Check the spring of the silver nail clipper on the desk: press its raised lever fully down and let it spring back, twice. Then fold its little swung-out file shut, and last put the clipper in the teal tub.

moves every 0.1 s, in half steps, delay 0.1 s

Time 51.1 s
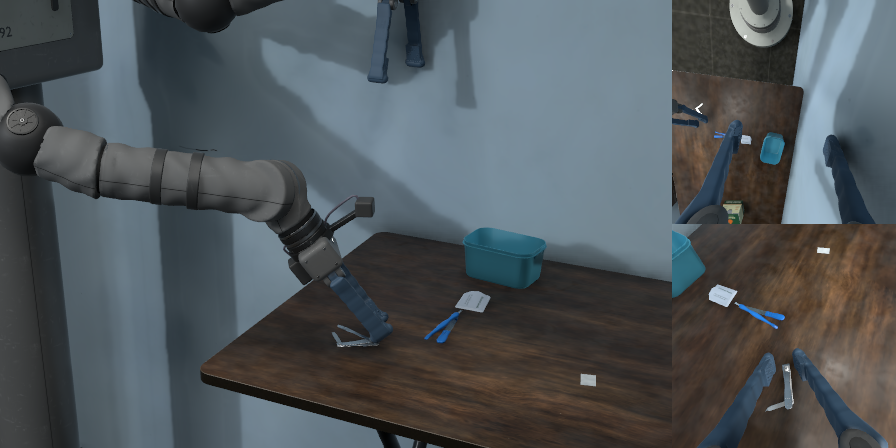C521 R515669581559581502510495401028e395599587 L524595670500600500549500587124e450561648

R502516500
hold
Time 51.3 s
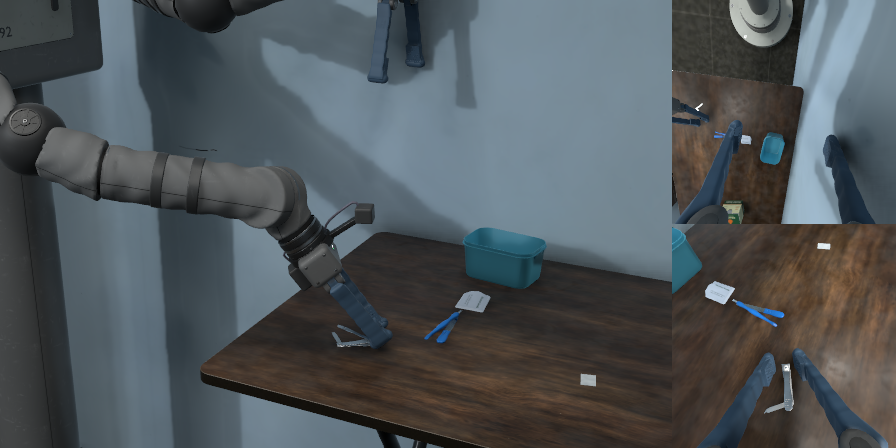C521 R515671581559581502509495401028e396599587 L524595670500600500549500587124e450561648

R500508500
hold
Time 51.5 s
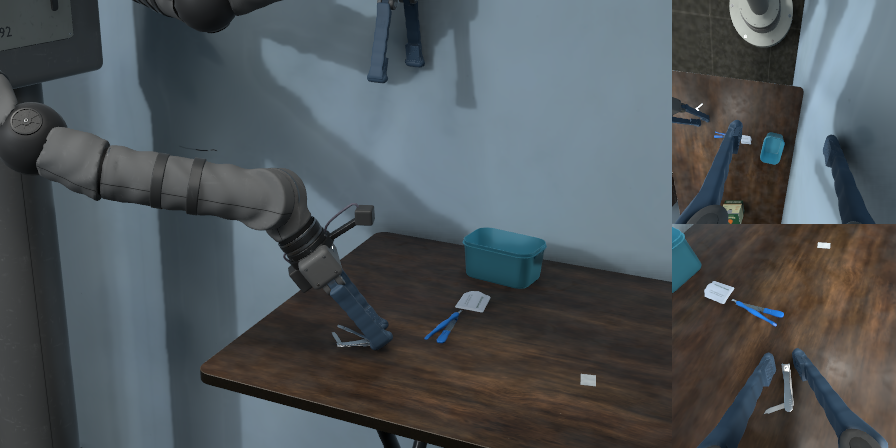C521 R515671581559581502509495401028e396599587 L524595670500600500549500587124e450561648

hold
R500508500498502500472
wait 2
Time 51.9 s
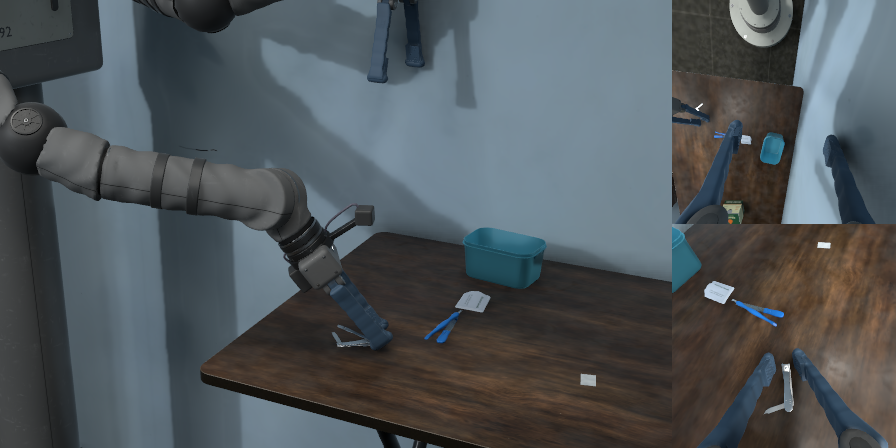C521 R515671581559581501509495401027e396599588 L524595670500600500549500587124e450561648

hold
hold
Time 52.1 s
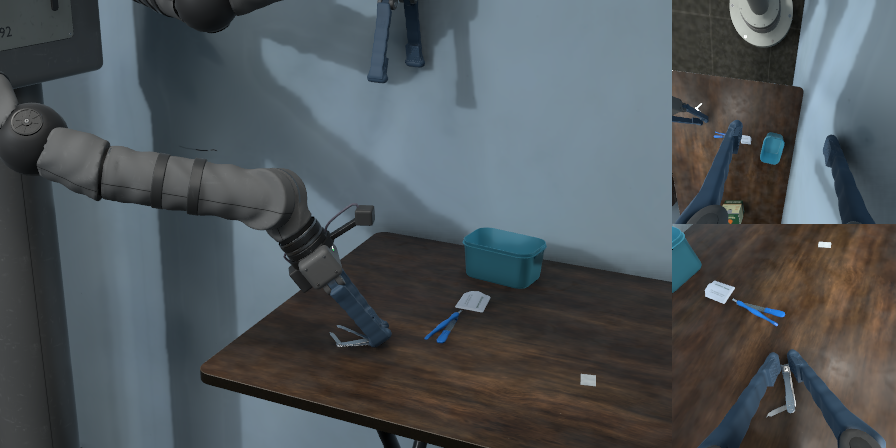C521 R515671582559581501509495401011e396599588 L524595670500600500549500587124e450561648

R500504498500500500500
hold
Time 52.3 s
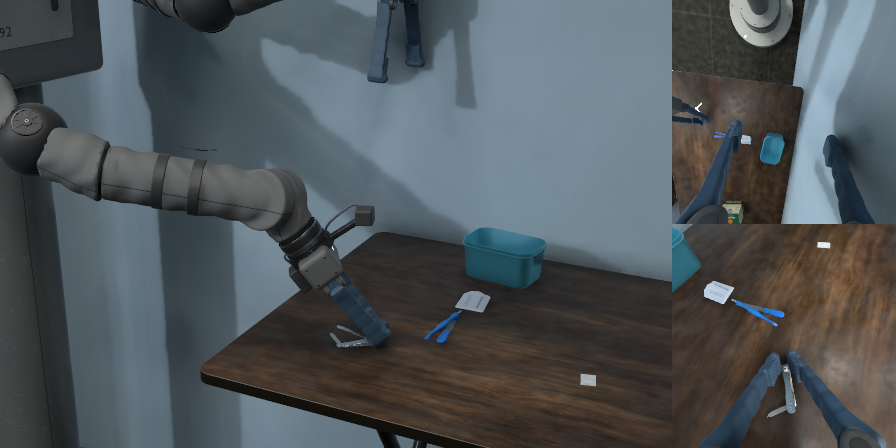C521 R515672581559581501509495401010e396599588 L524595670500600500549500587124e450561648

hold
hold
